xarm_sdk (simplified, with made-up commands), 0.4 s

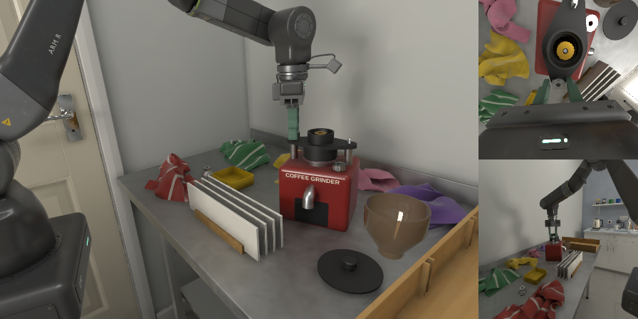R 655 25 204, 0 0 -100, -57 -82 0, 33. Base. Camera 306 -564 396, 31 88 -35, 93 -36 -7
arm.set_servo_cartesian([655.1, 24.9, 204.3, 179.9, -0.3, -34.9])
arm.set_gripper_position(257)
base.move(0.0, 0.0, 0.0)

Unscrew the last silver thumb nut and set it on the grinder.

arm.set_servo_cartesian([655.4, 24.6, 204.5, 179.8, 0.0, -90.1])
base.move(0.1, 0.0, 0.0)
